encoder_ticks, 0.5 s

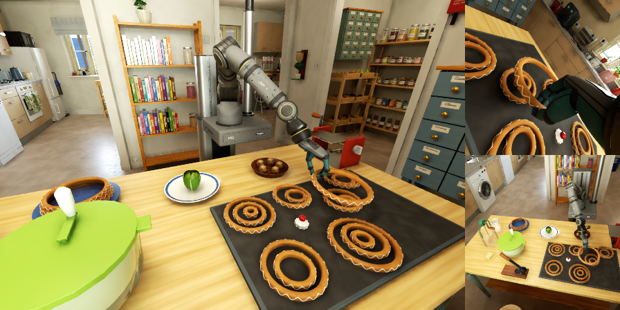R joints 30 48 43 98 -66 12 31, 592 79 103, 6 2 -100, 93 37 6, 9, tips 13 29 103, 18 50 105, 4 52 104. Torso joints 581. Base. Camera 1024 -396 433, -84 36 -41, 39 92 -1
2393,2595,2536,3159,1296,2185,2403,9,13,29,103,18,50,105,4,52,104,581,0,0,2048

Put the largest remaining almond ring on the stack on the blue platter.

2502,2395,2471,3323,1334,2162,2562,0,15,44,98,17,39,100,4,47,102,582,0,0,2048
